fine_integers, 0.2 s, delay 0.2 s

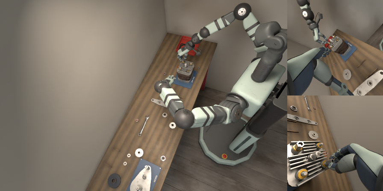R 552 -43 197, -1 -1 -100, 70 72 -1, 6, tips 13 28 105, 18 49 106, 3 45 105, -10 41 102. L 460 221 249, 1 -1 -100, -25 97 -1, 81, tips 12 29 92, 18 -108 92, 3 -108 93, -11 -109 90. Base. Camera 33 679 1393, 41 -24 -88, -75 -64 -18
55235,-4298,19705,-11792,-29063,176,594,1347,2839,10487,1837,4913,10632,329,4473,10506,-1019,4092,10197,46045,22149,24902,-3958,31111,-113,8060,1247,2882,9151,1799,-10757,9189,333,-10799,9298,-1074,-10861,8979,0,0,0

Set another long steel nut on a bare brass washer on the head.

55220,-4310,19275,-11799,-29069,162,389,1314,2843,10510,1830,4921,10611,367,4499,10481,-1019,4156,10195,46016,22169,24900,-3956,31107,-113,8060,1256,2795,9240,1805,-10741,9200,336,-10797,9304,-1068,-10877,8968,-4,-3,1
